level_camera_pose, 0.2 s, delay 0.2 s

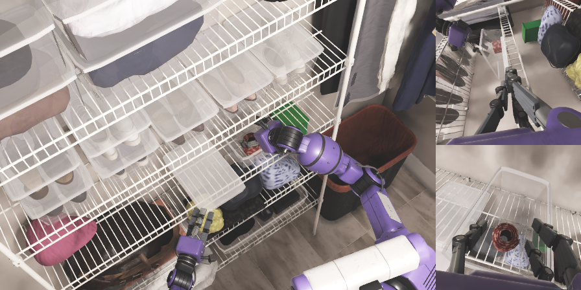R 9 1496 1009, -47 69 55, 76 0 65, 92. L -179 1597 749, 29 0 96, 0 100 0, 3. Camera 2735, -7 84 54, 100 8 0
R502874502453569555576500565092 L455899437529500596500600500003

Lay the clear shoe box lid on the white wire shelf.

R502876503455572553576500565092 L455899437529500596500600500021
